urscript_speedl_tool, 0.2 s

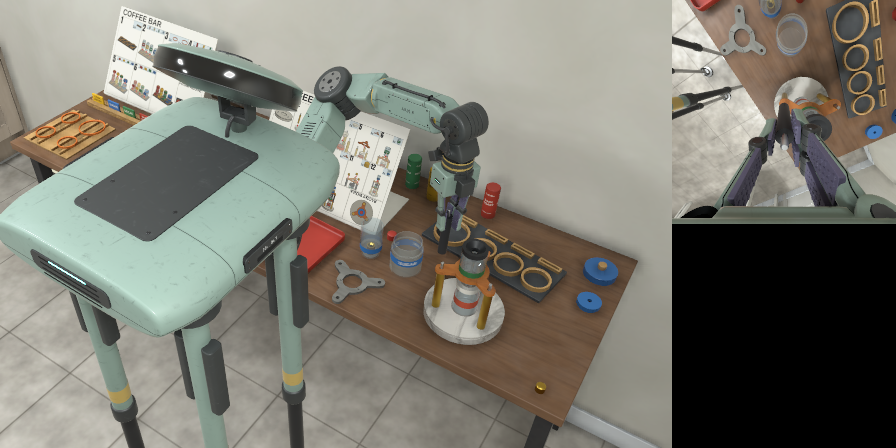R 254 961 1105, 0 100 1, 89 0 45, 18. Base. Camera 1253, 1 66 75, 100 -2 0

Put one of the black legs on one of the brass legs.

speedl(in_tool([-0.010, 0.003, 0.048, 0.00, 0.00, 0.00]), a=5)
rq_move(230)
set_base([0.000, 0.000, 0.00])
